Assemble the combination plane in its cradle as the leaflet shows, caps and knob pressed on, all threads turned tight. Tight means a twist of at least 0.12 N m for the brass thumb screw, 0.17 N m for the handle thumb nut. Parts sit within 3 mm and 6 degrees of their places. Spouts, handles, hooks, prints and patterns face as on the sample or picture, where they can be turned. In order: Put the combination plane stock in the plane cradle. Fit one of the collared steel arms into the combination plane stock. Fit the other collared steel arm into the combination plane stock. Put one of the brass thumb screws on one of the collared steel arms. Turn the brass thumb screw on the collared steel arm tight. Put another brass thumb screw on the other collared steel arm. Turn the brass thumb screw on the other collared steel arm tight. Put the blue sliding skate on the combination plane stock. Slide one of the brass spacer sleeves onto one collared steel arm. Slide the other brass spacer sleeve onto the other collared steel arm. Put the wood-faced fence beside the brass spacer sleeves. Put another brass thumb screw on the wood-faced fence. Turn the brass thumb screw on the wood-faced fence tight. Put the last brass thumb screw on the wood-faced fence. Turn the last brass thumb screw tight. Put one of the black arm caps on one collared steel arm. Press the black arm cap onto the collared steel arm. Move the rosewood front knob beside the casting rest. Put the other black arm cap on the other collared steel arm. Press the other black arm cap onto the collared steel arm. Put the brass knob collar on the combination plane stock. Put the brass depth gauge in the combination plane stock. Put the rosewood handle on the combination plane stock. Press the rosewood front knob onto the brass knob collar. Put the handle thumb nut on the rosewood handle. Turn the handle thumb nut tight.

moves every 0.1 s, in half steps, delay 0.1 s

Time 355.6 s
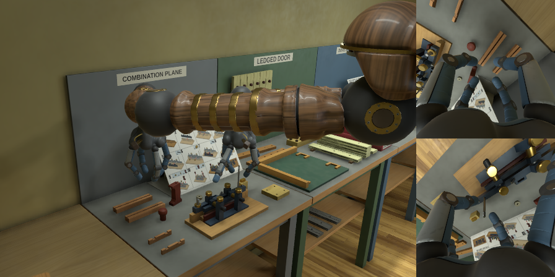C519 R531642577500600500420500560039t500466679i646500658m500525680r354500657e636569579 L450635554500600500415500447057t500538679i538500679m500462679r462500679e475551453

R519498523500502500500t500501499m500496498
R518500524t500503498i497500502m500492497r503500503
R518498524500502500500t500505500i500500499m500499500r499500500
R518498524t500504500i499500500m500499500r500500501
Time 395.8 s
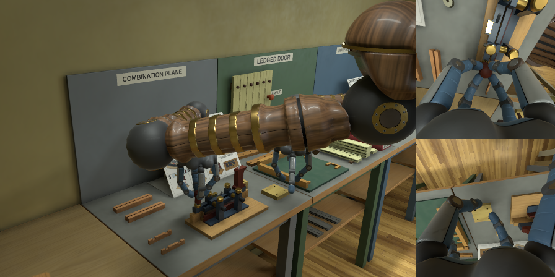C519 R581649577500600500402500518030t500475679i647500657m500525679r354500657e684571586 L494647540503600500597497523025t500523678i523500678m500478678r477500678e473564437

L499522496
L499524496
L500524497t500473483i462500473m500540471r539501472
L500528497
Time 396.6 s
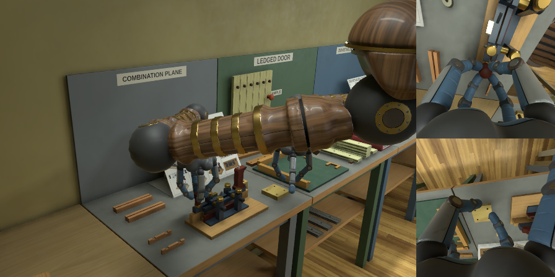C519 R581649577500600500402500518030t500475679i647500657m500525679r354500657e684571586 L494648540503600501597497523025t500522677i523499677m500477678r477499678e473566438

L500528494
L502524496
L502518496
L502514496
L502508496
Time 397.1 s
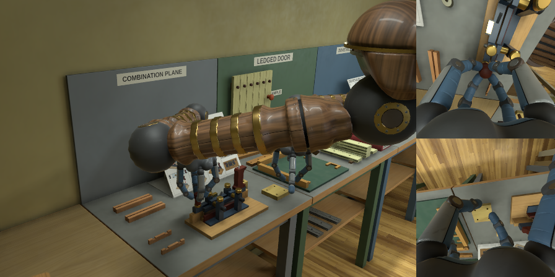C519 R581649577500600500402500518030t500475679i647500657m500525679r354500657e684571586 L494648540503600500597497523025t500522677i523499677m500477678r477499678e473566438

L502504496
L500498497
L500494497e500492506
Le500492506
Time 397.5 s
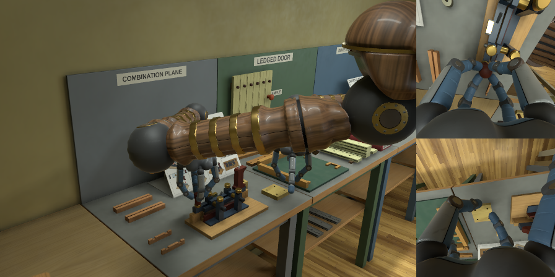C519 R581649577500600500402500518030t500475679i647500657m500525679r354500657e684571586 L494648540503600500597497523025t500522677i523499677m500477678r477499678e473566437

L500494497
hold
hold
L500498497t500480488i470500481m500532480r530500481
L500502497t500493497i489500495m500512495r511500495
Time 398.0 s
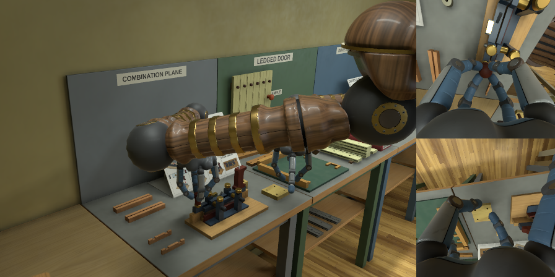C519 R581649577500600500402500518030t500475679i647500657m500525679r354500657e685571586 L494648540503600500597497523025t500522677i523500677m500477678r477499678e473565437

Lt500501500i501500500m500499500r499500500
Lt500501500
Lt500501499i501500499m500499499r499500499
Lt500502499i501500499m500499499r498500499
Lt500506500i505500500m500493500r494500500
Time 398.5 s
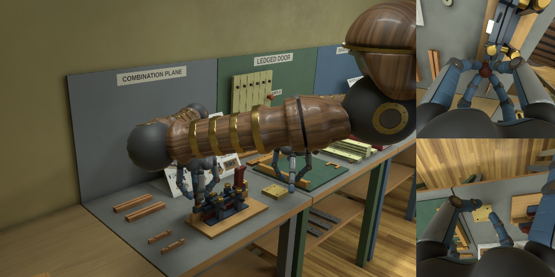C519 R581649577500600500402500518030t500475679i647500657m500525679r354500657e684571586 L493648540503600500597497523030t500525678i525500678m501475679r475499678e473565437

Lt500508501i508500501m500491500r492500501
Lm499493500
R503498500 Lt500499501i499500501m499503500r502501501
R511498507 L502492499m500504500
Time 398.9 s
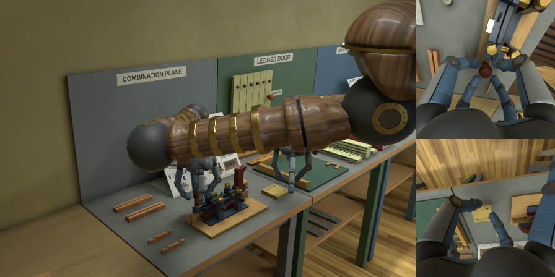C519 R581649577500600500402500518030t500475679i647500657m500525679r354500657e684571586 L493648540502600500597498523046t500533678i532500679m500468679r468499679e473565437

R520500514 L501484502t500496500i495500500m500505500
R536500530 L501466502t500497499i495500498m500504498r505500498
R550498544e544490496 L504452502t500490496i485500493m500515493r516500493e496474511
R557498549e550486497 L514460517500502500500t500499500i497500499m500502499r503500499
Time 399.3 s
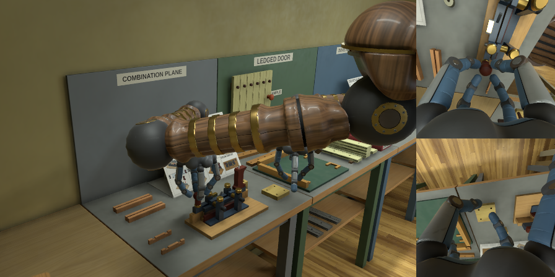C519 R583649580500600500402500518030t500475679i647500657m500525679r354500657e689571585 L493646540502600500597498523038t500529678i528500679m500472679r472500679e473564438

R556500547e546490495 L528476539t500494497i490500496m500509496r510500495
R541500536 L536490570500504503500t500504503i507500504m500493504r492500504
R525500523 L535496591500506503500t500503502r493500503
R511500509 L523500601501506502500e544494601
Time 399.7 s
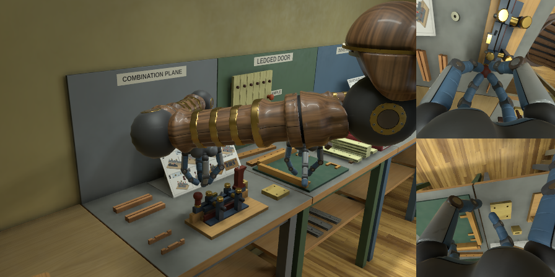C519 R596649591500600500402500518030t500475679i647500657m500525679r354500657e700568584 L498639549502600500598498521024t500523676i519500675m500480675r481500675e475560447

L505504601501504502500e550490602
L489522596501506502500e556500594
L480544585503506503500
R500498497 L474566565503506503500
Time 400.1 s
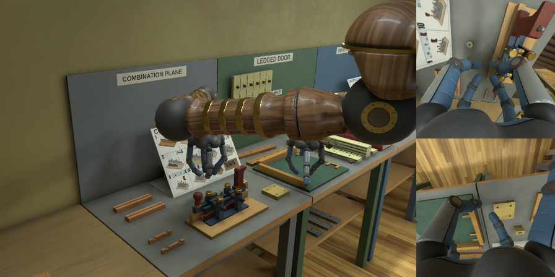C519 R597649593500600500402500518030t500475679i647500657m500525679r354500657e701568584 L500641572502600499599499516034t500527679i526500679m500474679r474500679e485559469

L471576546503506503500
R500498497 L475566526
L483542511
L491520502
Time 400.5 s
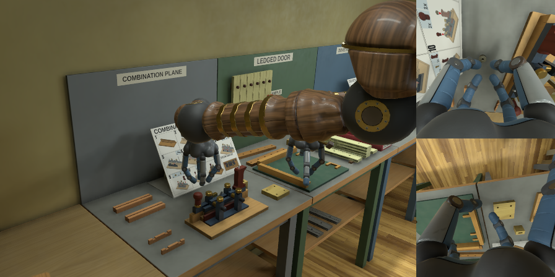C519 R597649593500600500402500518030t500475679i647500657m500525679r354500657e701568584 L495656584501600499599499513034t500527679i527500679m500474679r474500679e497565481

hold
L499498496501502502500
hold
hold
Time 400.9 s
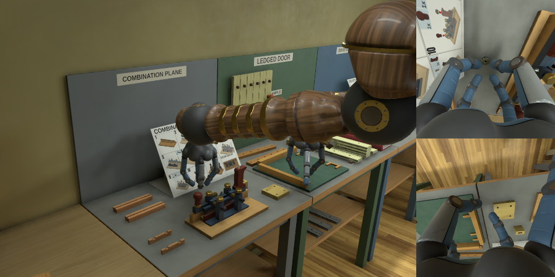C519 R597649593500600500402500518030t500475679i647500657m500525679r354500657e701568584 L494658584500600500599500512034t500527679i527500679m500474679r474500679e498567481

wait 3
L499498496
L498500494
Le506496508
hold
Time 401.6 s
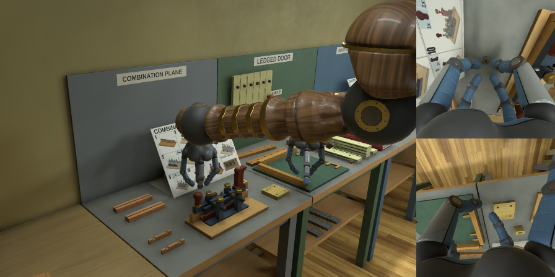C519 R597649593500600500402500518030t500475679i647500657m500525679r354500657e701568584 L493658584500600500599500512034t500527679i527500679m500474679r474500679e497567481

hold
hold
L500508497
L500520497
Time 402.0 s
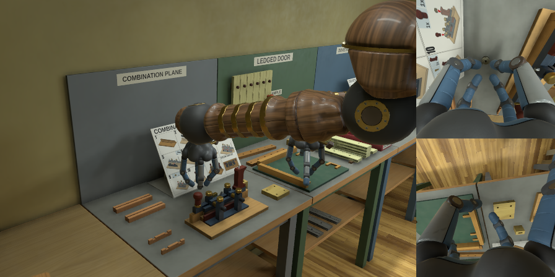C519 R597649593500600500402500518030t500475679i647500657m500525679r354500657e701568584 L493659584500600500599500512034t500527679i527500679m500474679r474500679e497566481

L502532499502498499500
L499540498
L500540497
L500534497
